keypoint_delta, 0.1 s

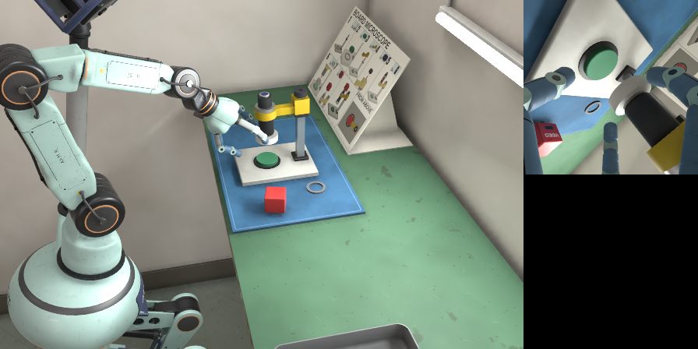R -52 747 1212, 61 76 23, 71 -65 27, 82, tips 0 -49 147, 43 25 147, -42 24 147. Base. Camera 852, -2 58 82, 100 3 0

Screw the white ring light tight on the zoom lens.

R496501517507497489507503465t500500500i501500500m500500500
